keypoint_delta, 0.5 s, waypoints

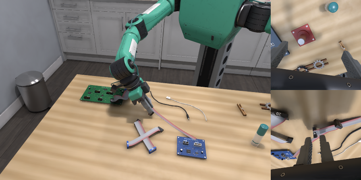R 57 561 605, 52 85 -12, 11 7 99, 16. L 514 415 492, 0 100 0, -71 0 70, 110. Camera 603, 0 61 79, 100 1 0

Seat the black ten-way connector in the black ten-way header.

R495519501521484504520484483 L501500500
